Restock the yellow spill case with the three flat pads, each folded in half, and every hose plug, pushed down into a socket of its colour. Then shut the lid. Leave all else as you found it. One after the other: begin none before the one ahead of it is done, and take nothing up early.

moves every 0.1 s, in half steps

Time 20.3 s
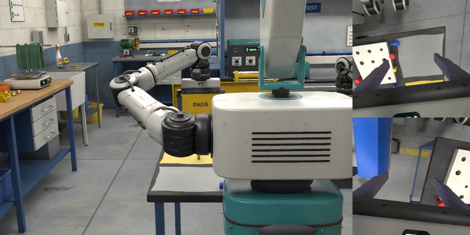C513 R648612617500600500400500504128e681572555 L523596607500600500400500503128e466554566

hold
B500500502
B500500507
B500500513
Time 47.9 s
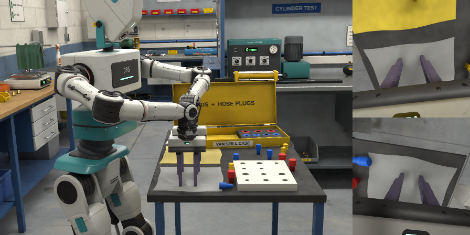C513 R511647608500600500400500505041e453566563 L513647645500600500600500494051e528565717

R500508498500500500490
R500508498500500500490 L502510502502500500490
R500508498500500500490 L502510502502500500490
L502510502500500500490
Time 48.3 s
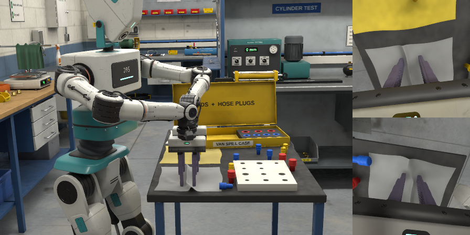C513 R511647608500600500400500505032e452566563 L514647645500600500600500494034e528565717

R500508500500500500490 L502510502500500500490
R500508500500500500490 L500510502502500500490
R500508498500500500490 L500510502502500500490
R500508498500500500490 L500510502500500500490
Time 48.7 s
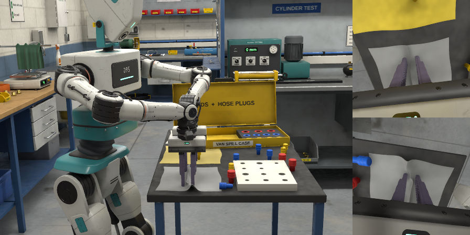C513 R511647608500600500400500505022e452566563 L513647645500600500600500494015e528565717

R500508500500500500490 L500510502500500500490
L504510502500498500493
R502508498500500500493 L504510502502498500493
R502508498500500500493 L508510503502500500500
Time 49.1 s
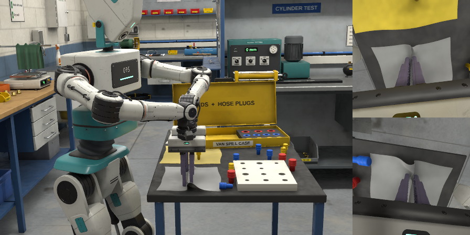C513 R511647608500600500400500505005e452566563 L513647645500600500600500494007e528565717

R502508498500500500493
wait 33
L508508503
hold
hold
hold
hold
L508506503
R500506500
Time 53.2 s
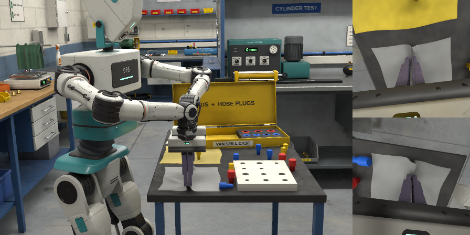C513 R511647608500600500400500505004e452566563 L513647645499600500600501494006e528565717

hold
hold
hold
R500498500 L506496502
R500486500 L506486502
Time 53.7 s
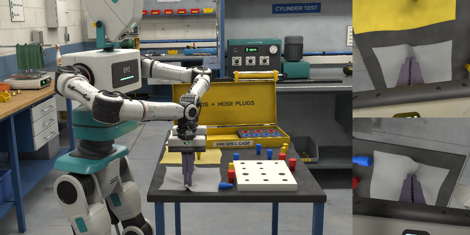C513 R511646608500600500400500505003e452566563 L514646645500600500600500494005e528565717

R502474498500502500495 L502476500500500500495
R500468498 L500470500
R500466500 L500466500
R500466500 L500464500e502474498
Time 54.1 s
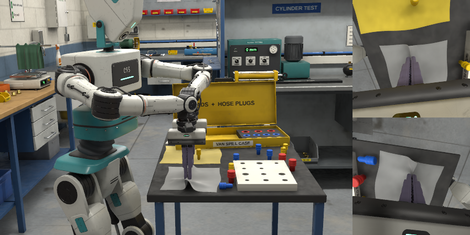C513 R511639608500600500400500506002e452563562 L514639645500600500600500494002e529562718

R500462500 L500460500
R500460500 L498460500
R500458500 L500458500
R500456500 L500458502
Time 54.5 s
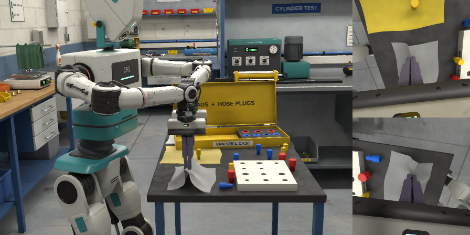C513 R511630608500600500400500506002e452559561 L514630645500600500600500494002e529557718

R500458500 L500456500
R500458500 L500456500
R500458500e502474500 L500458500
R500458500 L500460500
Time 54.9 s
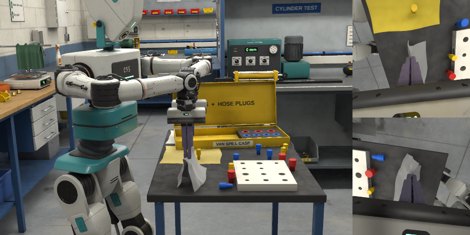C513 R511620608500600500400500506002e452554561 L513620645500600500600500494002e529552719

R500462500500500502500 L500462500
R500464500 L500462500
R500466500 L500466500
R500468500 L500470500
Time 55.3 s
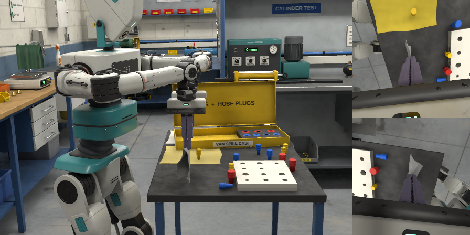C513 R511612608500600500400500506002e452550561 L514612645500600500600500494002e529548719

R500472500 L500474500
R500478500 L500478500
R500488500 L500488500
hold
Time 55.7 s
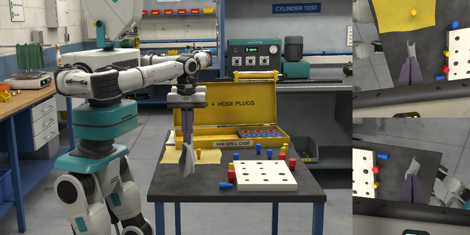C513 R511608608500600500400500506002e452548562 L514608645500600500600500494002e529546718

L500500500
hold
hold
hold
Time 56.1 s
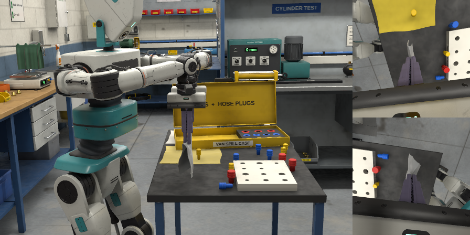C513 R511608608500600500400500506002e453548562 L513608645500600500600500494002e529546718

hold
hold
hold
hold
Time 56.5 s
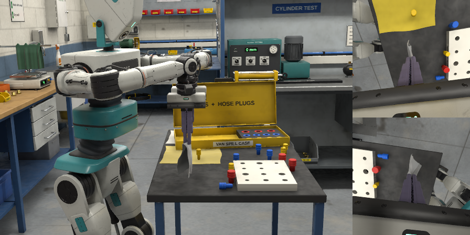C513 R511608608500600500400500506002e453548562 L514608645500600500600500494002e529546718

hold
hold
hold
hold
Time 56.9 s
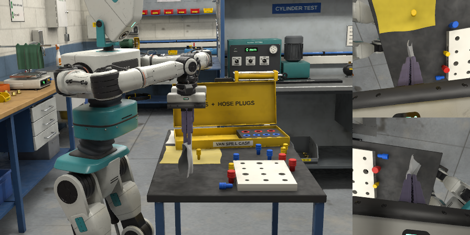C513 R511608608500600500400500506002e453548562 L514608645500600500600500494002e529546718

hold
hold
hold
hold
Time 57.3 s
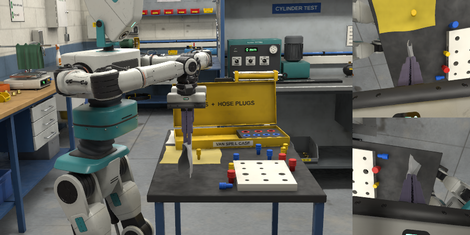C513 R511608608500600500400500506002e452548562 L514608645500600500600500494002e529546718

hold
hold
hold
hold
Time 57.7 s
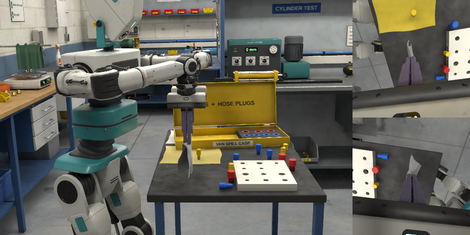C513 R511608608500600500400500506002e452548562 L514608645500600500600500494002e529546718

hold
hold
hold
hold
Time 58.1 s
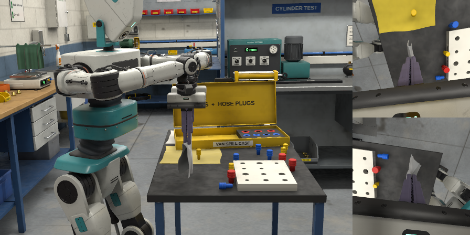C513 R511608608500600500400500506002e452548562 L514608645500600500600500494002e529546718

hold
R508490501500494498500 L502490500500494498500
R516480501500490498500 L504478502500490498500e498482502
R522474504500488498500 L504474504500488498500e498478504
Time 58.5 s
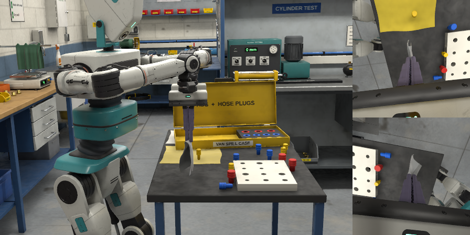C513 R513605608501600500400501501002e453547562 L514605645501600500600499499002e529544719

R526474504500486498500 L508474505500486498500
R528476504500484496500 L508474503502484498500
R530478505502482496500 L508476503502482498500
R532476505502482496500 L508476503502482496500
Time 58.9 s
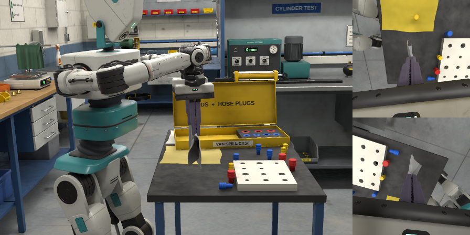C513 R520600609503600502401503488002e457545565 L516599646502600501599497512002e528540719

R534476507500482496500 L508476505502480496500
R536486507500480496500 L508484503500480496500
R535496509500478496500 L510496501500480496500
R537502509500478496500 L510502501502478496500
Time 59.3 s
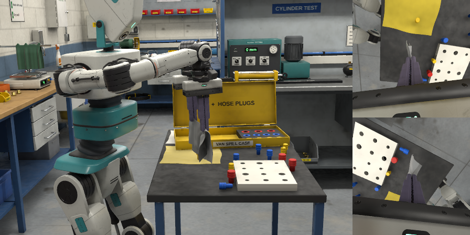C513 R528597611505600503404505473002e461544570 L518597647505600503596494527002e528538718

R537502509501478494500 L510500501502478496500
R537500509502478494500 L510500501500478496500
R537498511502478496500 L510500501500478496500
R537500511500478496500 L510500501500478496500
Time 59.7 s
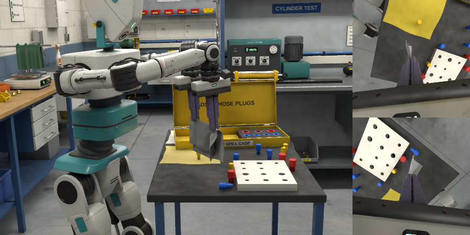C513 R536597613507600505410508457002e466544574 L520597647507600505590491543002e527537718

R535500511501480494500 L510500499502478496500
R533500511501480494500 L510500499502480496500
R531500511500480496500 L510500497500480498500e496490496
R531500513500480496500 L510500499500482498500
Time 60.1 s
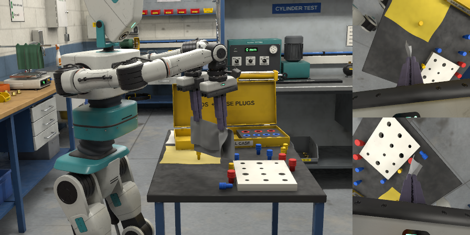C513 R542597615509599507417511445002e470544580 L522597647509599507583489555002e527536716

R529498512502482496500 L510500499500482496500
R525498510502484496500 L508500497500484496500
R523500510500486496500 L508500497500486498500
R521500508500488498500 L508502499500486498500
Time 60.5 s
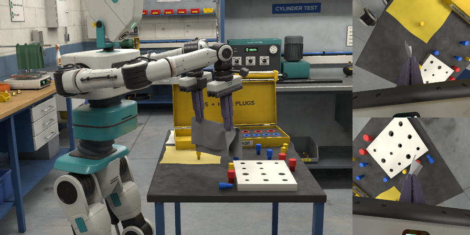C513 R549597618510599509426514434002e473544584 L524597646510599509574487566002e526535715

R517500507500490498500 L506502499502488498500
R510498505500494498500
hold
hold
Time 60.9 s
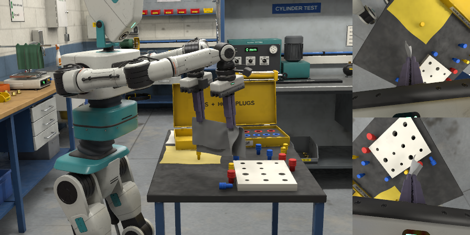C513 R551597619510599510429514431002e474544587 L525597646510599510571486569002e526535714

hold
hold
hold
B500500503
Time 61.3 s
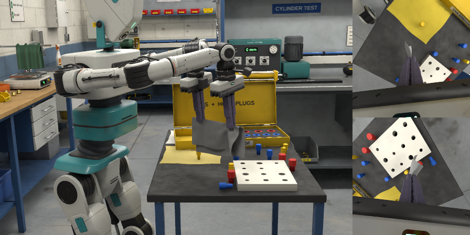C513 R551597619510599510429514431002e474544587 L525597646510599510571486569002e526535714

B500500511
B500500521
L502500502 B500500532
R502500502500498500500 B500500541
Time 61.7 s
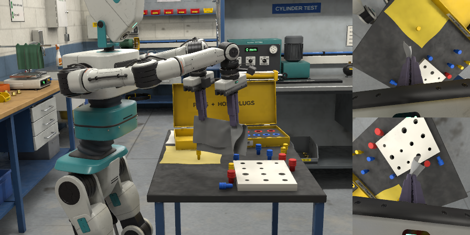C513 R555597629509599511434514426002e480544590 L527597654509599511566486574002e524535720

B500500550
L500500502 B500500558
R500500502 L500500502500498500500 B500500564
B500500569
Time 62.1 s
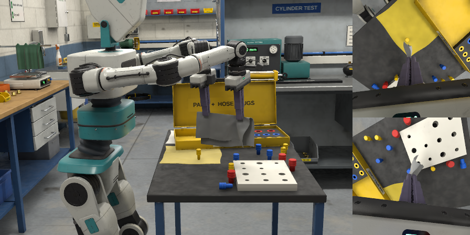C513 R563597656507599512449514415002e496544603 L531597675507599512551486585002e516535738

B500500574
B500500576
R500500502 B500500577
B500500577
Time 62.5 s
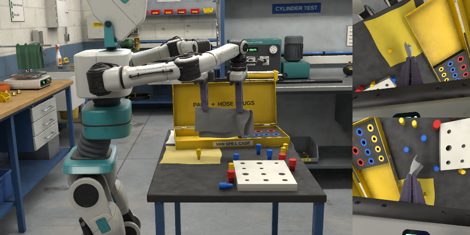C513 R566597691504599514471514405002e513544623 L530597702504599513529486595002e501535760

B500500576
B500500573
B500500568
B500500561
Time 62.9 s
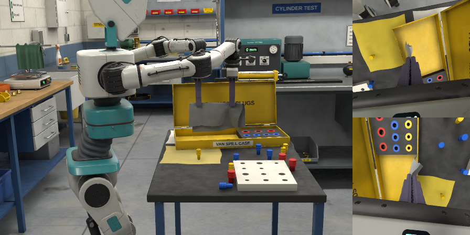C513 R561597723501599514492514401002e524544646 L524597726501599514507486599002e482535776

B500500554
R502500498 B500500547
B500500538
B500500528
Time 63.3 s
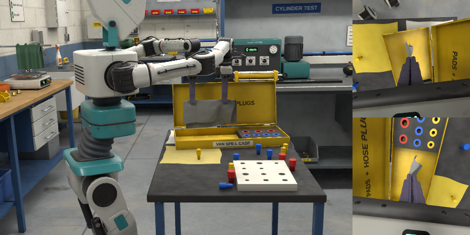C513 R555597740499599514505514401002e529544662 L518597739499599514495486599002e468535785

R500500498 B500500518
R502500496 L500500496
hold
hold
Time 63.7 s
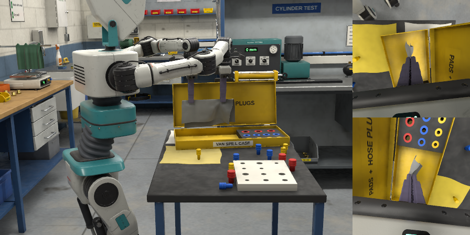C513 R554597744499599514508514401002e530544665 L516597741499599514492486599002e465535786

hold
L500500502
hold
hold
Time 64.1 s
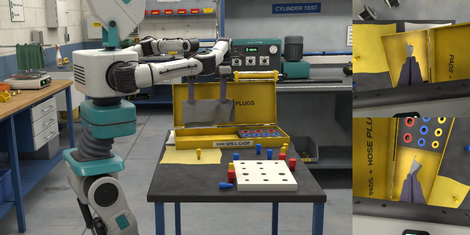C513 R554597744499599514508514401002e530544665 L517597742499599514492486599002e465535786

hold
hold
hold
hold
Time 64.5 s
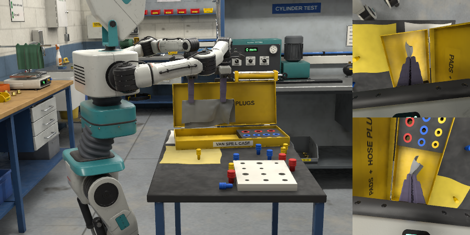C513 R554597744499599514508514401002e530544665 L516597742499599514492486599002e465535786

hold
hold
hold
hold
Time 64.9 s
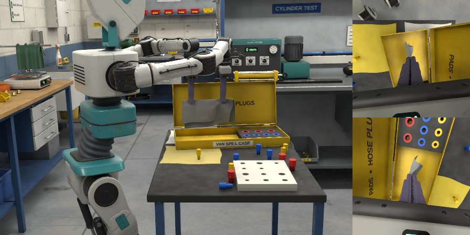C513 R554597744499599514508514401002e530544665 L516597742499599514492486599002e465535786

hold
hold
hold
hold
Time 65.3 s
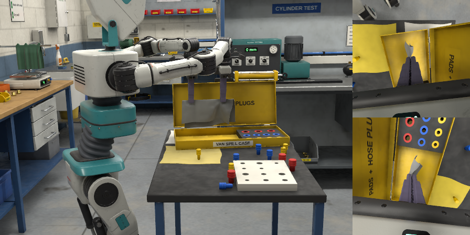C513 R554597744499599514508514401002e530544665 L516597742499599514492486599002e465535786

hold
hold
hold
hold
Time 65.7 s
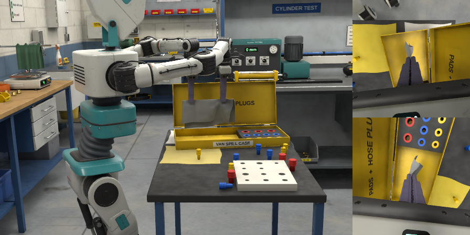C513 R554597744499599514508514401002e530544665 L516597742499599514492486599002e465535786

hold
hold
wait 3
R498506520508500501500 L498506520508500501500
R498514542518500502500 L498514542518500502500
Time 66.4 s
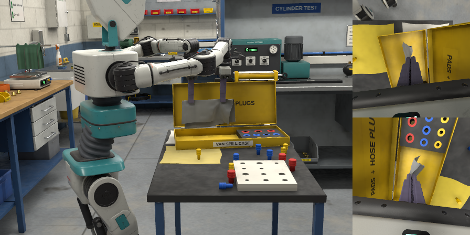C513 R554598747498598518508519402002e530545665 L516598745499598518492482598002e465535786

R498518550522500502500 L498516550520500502500
R498518548520500500500 L498518548520500502500
R498520542514500499500 L496522542514500501500
R497526536508500501500 L497526536508500501500
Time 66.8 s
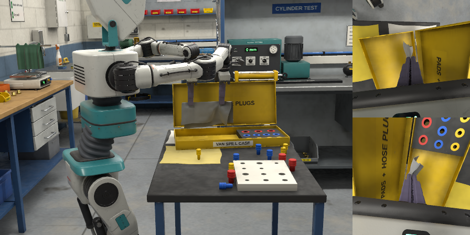C513 R553603757498595530507530405002e530549666 L516603754498595530493470595002e464536787

R497528534506500501500 L497528534506500501500
R499528530506500499500 L498528528
R500524520 L498524518504500500500
R499522508504500500500 L499520510
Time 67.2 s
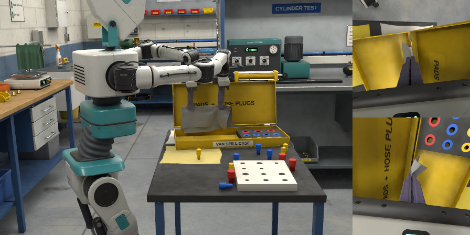C513 R553608763498594533507533406002e528553670 L515608760497594533493467594002e463538789

R500520504 L500520504502500500500
R502518502502500500500 L500520502504500498500
R500520500504500500500 L500520500506500499500
R500520496506500501500 L501520494506500501500e509500487
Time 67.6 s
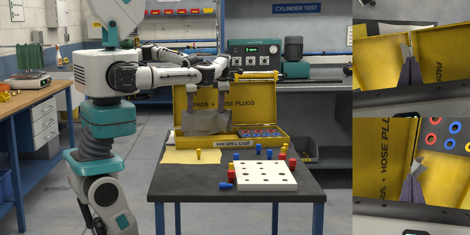C513 R553613763497593536507536407002e529556669 L515613760498593536493464593002e464540789

R501520492508500501500 L501520492506500501500
R501520492508500501500 L501518492506500501500
R501522490508500501500 L501522490506500501500
R501524484506500501500 L501526484508500501500
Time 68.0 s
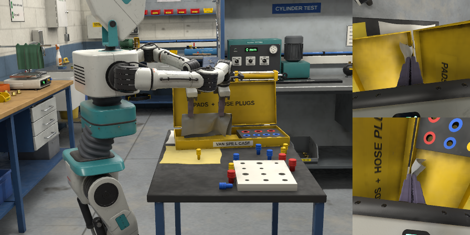C513 R553618760497591541507541409002e531560663 L516618758497591540493459591002e467542785

R502528480506500501500 L500528482508500501500
R502528482508500501500 L502526480506500501500
R500528478506500501500 L502528478504500500500
R500528474504500500500 L500530474504500500500
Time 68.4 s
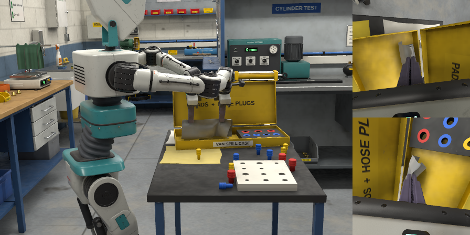C513 R553624756497589545507545411002e532565655 L516624753496589545493455589002e471545780

R502530472504500500500 L500530472506500499500
R502530472504498500500 L502530472
R502526472504498500500 L502526472504500500500
R502522474504500500500 L502522474
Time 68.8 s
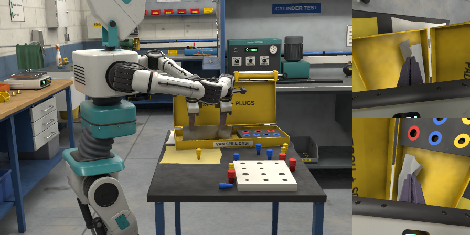C513 R554630749497588548507548412002e533569647 L516630747497588548493452587002e474550773

R502520474504500502500 L500520474502500500500
R502520474 L502520474502500500500
R502520474504500500500 L502520474504500500500
R500520474 L500520474
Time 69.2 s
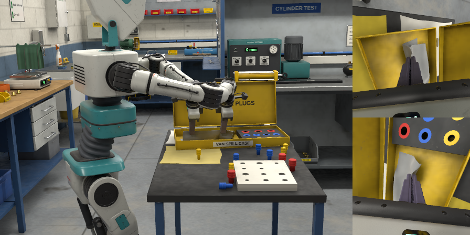C513 R554635744496587550507550414002e533572640 L517635741496587550493450586002e476553766

R502518474 L500516474502500500500
R502516476502500500500 L502516476502500500500
R502516476 L502516476e506508472
R502514476502500500500 L502514476e506504472
